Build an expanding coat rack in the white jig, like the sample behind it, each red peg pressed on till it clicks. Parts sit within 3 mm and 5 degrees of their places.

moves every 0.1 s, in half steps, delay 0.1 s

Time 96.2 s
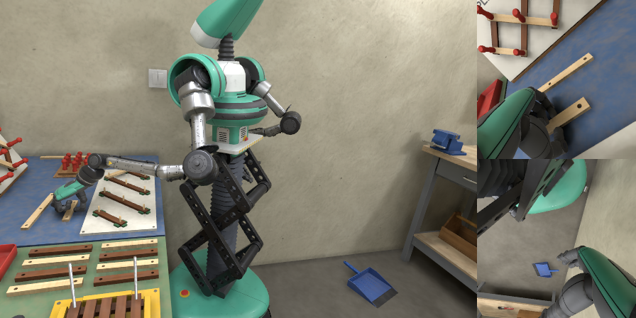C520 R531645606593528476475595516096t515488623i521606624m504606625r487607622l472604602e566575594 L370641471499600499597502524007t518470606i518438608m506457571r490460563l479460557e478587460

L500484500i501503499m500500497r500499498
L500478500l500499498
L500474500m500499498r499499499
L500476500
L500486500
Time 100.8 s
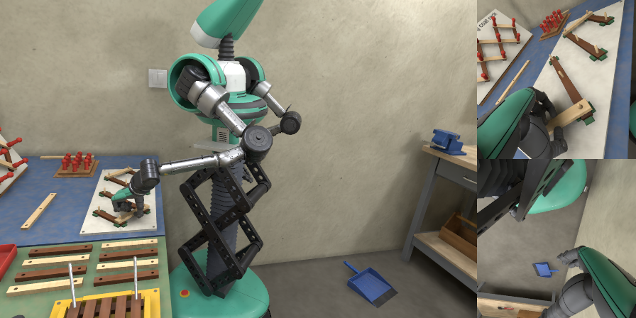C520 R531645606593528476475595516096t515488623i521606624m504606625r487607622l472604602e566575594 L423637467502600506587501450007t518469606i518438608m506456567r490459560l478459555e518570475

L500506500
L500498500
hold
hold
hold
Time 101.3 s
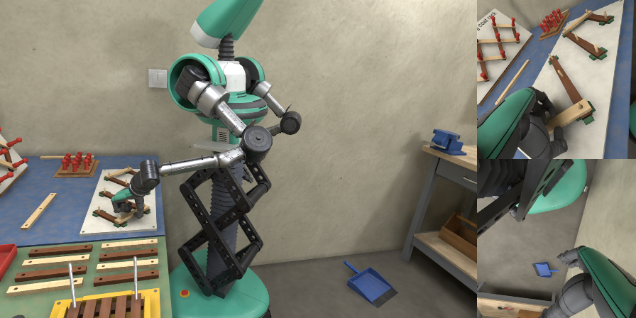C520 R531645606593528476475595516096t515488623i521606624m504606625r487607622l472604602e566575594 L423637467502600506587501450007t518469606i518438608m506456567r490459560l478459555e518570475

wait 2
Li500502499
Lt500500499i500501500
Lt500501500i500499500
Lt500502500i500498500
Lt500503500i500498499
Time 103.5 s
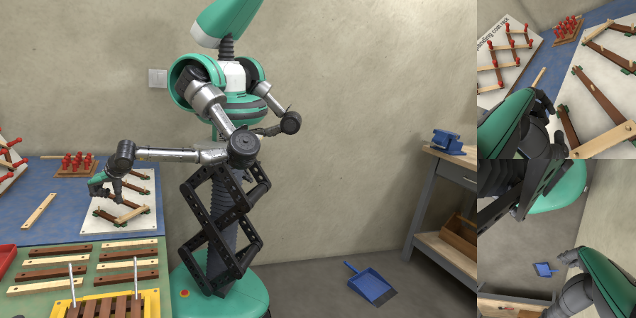C520 R532645606593528475475595517096t515488623i521606624m504606625r487607622l472604602e567575593 L407622464502600506586501449017t517475606i517430608m506457574r490460566l478461559e506571463

B502494458
B502492446
B503490436
B503489428
B504489424
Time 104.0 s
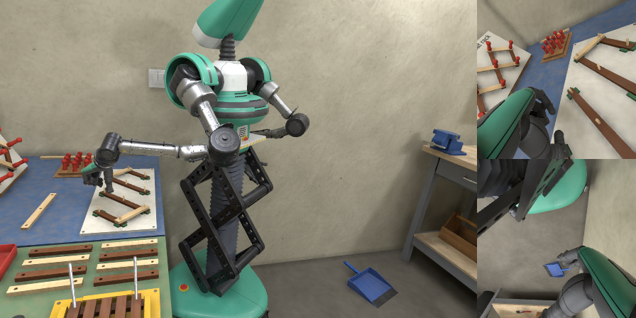C520 R542645601586528457479595521096t515488623i521606624m504606625r487607622l472604602e574575582 L392622487503600505574501433017t517475606i517430608m506457574r490460566l478461559e489571466

B503489423
B503489425
B503490429
B503491438
B502493449
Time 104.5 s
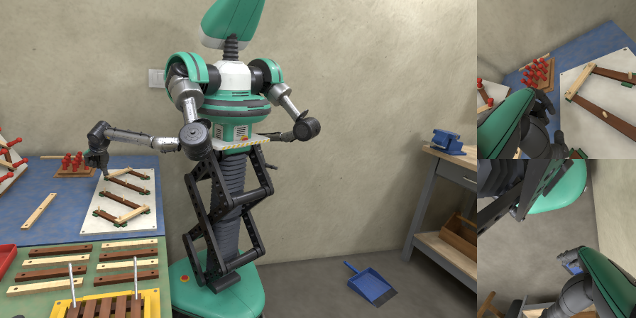C520 R554645592572528437485595526096t515488623i521606624m504606625r487607622l472604602e580575566 L379622520505600504555501416017t517475606i517430608m506457574r490460566l478461559e468571475

B502494462
B501497476
hold
hold
hold
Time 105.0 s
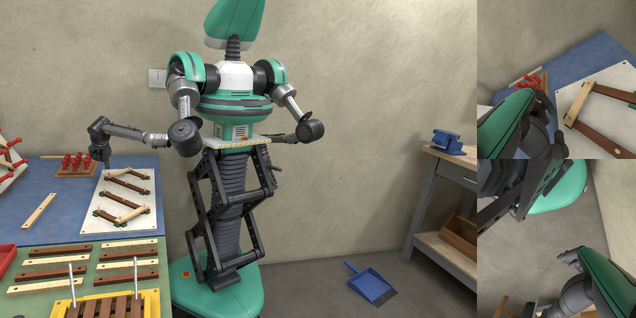C520 R557645589567528431487595527096t515488623i521606624m504606625r487607622l472604602e581575560 L377622530505600504548501412017t517475606i517430608m506457574r490460566l478461559e463571479

hold
hold
Lt500501501i499500501
Lt501504506i499495507
Lt501514515i497483515
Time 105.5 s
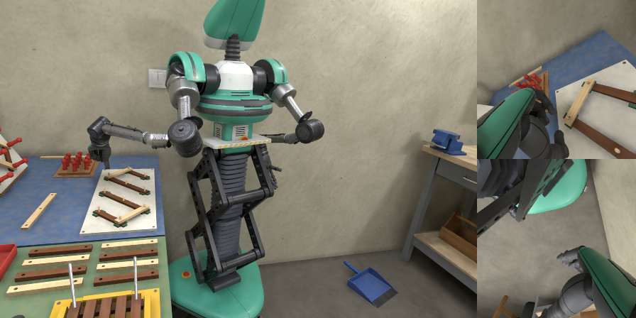C520 R557645589567528431487595527096t515488623i521606624m504606625r487607622l472604602e581575560 L377622530505600504548501412018t517477607i516429610m506457574r490460566l478461559e463571479

Lt501526517i498471515
Lt499531511i500471508
Lt498523503i501482501
Lt497512499i501493499
hold
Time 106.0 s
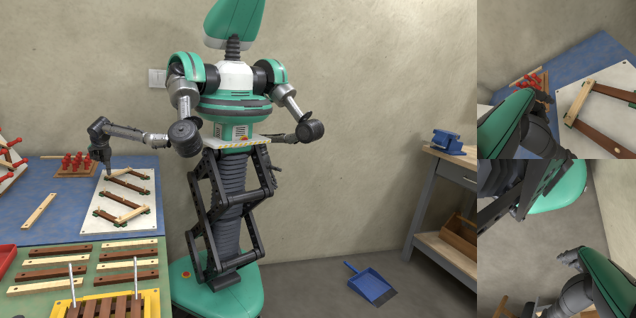C520 R557645589567528431487595527096t515488623i521606624m504606625r487607622l472604602e581575560 L377622530505600504548501412071t515512623i515395624m506457574r490460566l478461559e463571479

hold
Lt500501500
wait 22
L489480510498502501500t500495502i500509502
L478466519499506503500t500489502i500514502e472514502
L464470531498508505500t500487501i500516501e458532514
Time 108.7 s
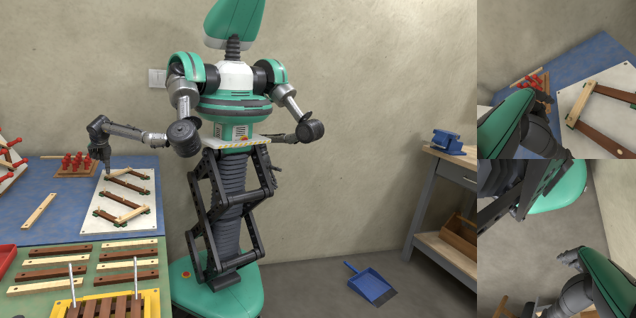C520 R557645589567528431487595527096t515488623i521606624m504606625r487607622l472604602e581575560 L375619532504600503547501411063t515508624i515402625m506457574r490460566l478461559e460571478

L454486538496510506500t500488500i500512500e444532513
L447494543495510507500t500491500i500511500
L447498543496510506500t500489500i500512500
L449498542496512506500t500488500i500512500
L449498542495512507500t500490500i500512500
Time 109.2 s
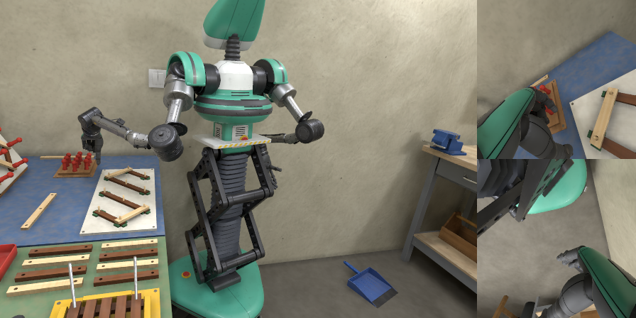C520 R557645589567528431487595527096t515488623i521606624m504606625r487607622l472604602e581575560 L363617542499600500538500408035t515490625i515422626m506457574r490460566l478461559e443577481

L449498542495510509500t500490500i500505500
L449500542497510508500t500491500i500505500
L449500542496510506500t500499500i500502500
L449498542495512507500t500498499i500508499m500500499r500500499l500500499
L449498542495512507500t500498500i500501500m500500501r500500501l501500500
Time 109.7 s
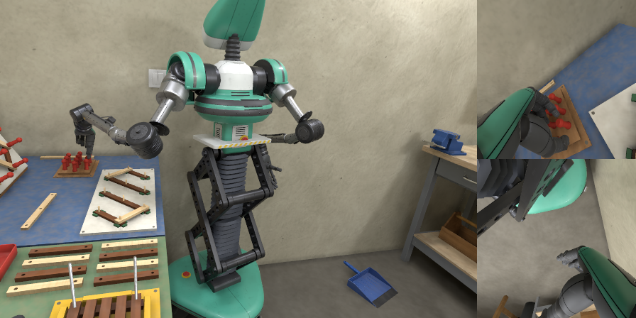C520 R557645589567528431487595527096t515488623i521606624m504606625r487607622l472604602e581575560 L349617553493600496529498404022t515481625i515431626m506457574r490460566l478461559e425577485

L449498542495510507500i500502500
L449498542495510507500t500494499i500503499m500500499r500500499l501500499
L449498542495510509500t500497500i500499500m500499500r500500501l500500501
L449498542497512508500r500500501
L450500544496512506500m500500501r500500501l500500501
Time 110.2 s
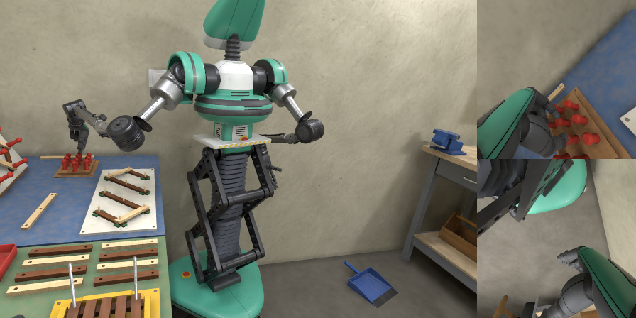C520 R557645589567528431487595527096t515488623i521606624m504606625r487607622l472604602e581575560 L336617563487599492519495402016t515475624i516432625m507456574r490460566l479461560e409573491

L450498544495510507500
L449498542495510507500
L449498542495510507500
L449500542495512507500
L449500542495512507500
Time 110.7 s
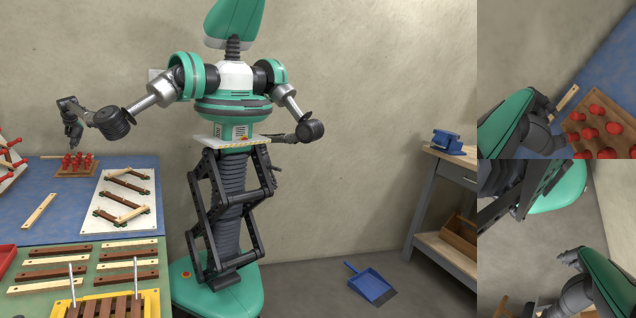C520 R557645589567528431487595527096t515488623i521606624m504606625r487607622l472604602e581575560 L322617574481597488510490401017t515476625i516431625m507457574r490460566l479461560e394567502

L449500542495510504500
L450502544495510504500
L454510542495510507500
L462528536496508506500
L474544528497506504500
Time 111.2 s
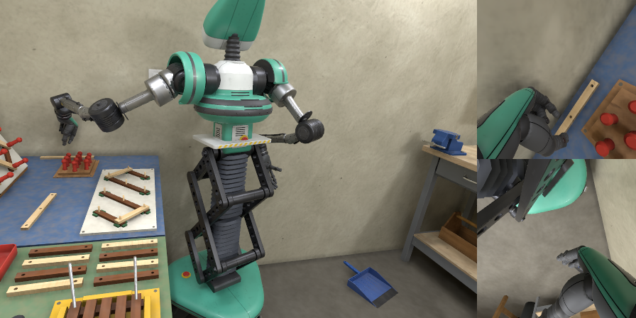C520 R557645589567528431487595527096t515488623i521606624m504606625r487607622l472604602e581575560 L310620584476596485502485401017t515476625i516431625m507457574r490460566l479461560e386567518

L485552516
L496550506499502503500
L501532502
hold
hold
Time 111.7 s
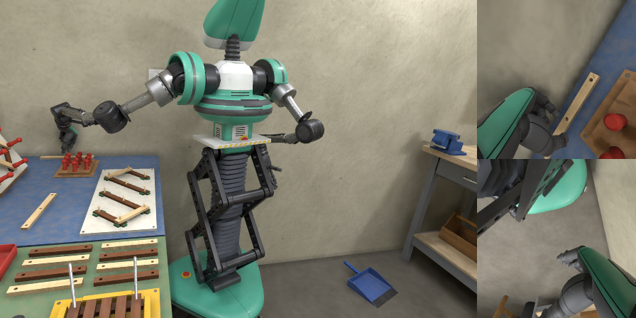C520 R557645589567528431487595527096t515488623i521606624m504606625r487607622l472604602e581575560 L308629586474595484501484401017t515476625i516431625m507457574r490460566l479461560e386570524

L502500499
hold
L499502498
L498508492
L497514484
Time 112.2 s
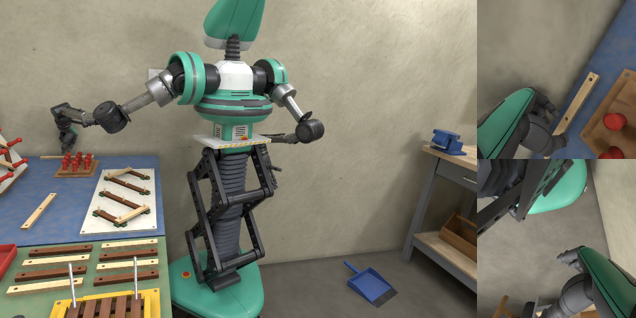C520 R557645589567528431487595527096t515488623i521606624m504606625r487607622l472604602e581575560 L308630585474595485501484401017t515476625i516431625m507457574r490460566l479461560e386570524

L498518486
L498518492
hold
L500504500499500498500
hold
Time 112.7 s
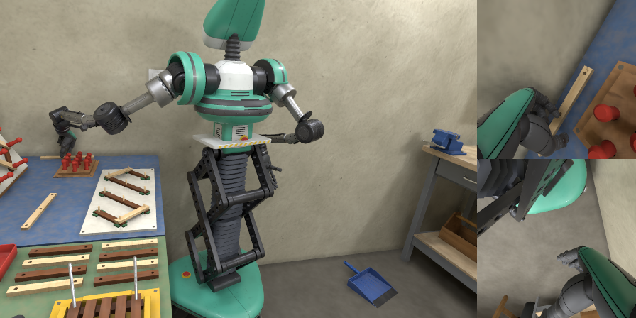C520 R557645589567528431487595527096t515488623i521606624m504606625r487607622l472604602e581575560 L307633583474595484501484401017t515476625i516431625m507457574r490460566l479461560e386571524

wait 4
L501498502
hold
hold
L500500500
hold
L500502500
L500504500
L500508500
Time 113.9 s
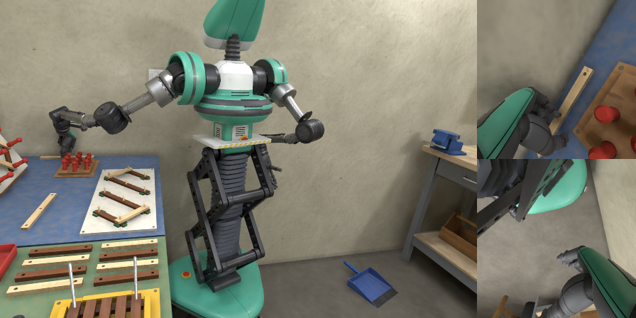C520 R557645589567528431487595527096t515488623i521606624m504606625r487607622l472604602e581575560 L307633583475596484501484401017t515476625i516431625m507457574r490460566l479461560e386571524

L500508500
L500508500
L500508500
L500500500
Li499499500
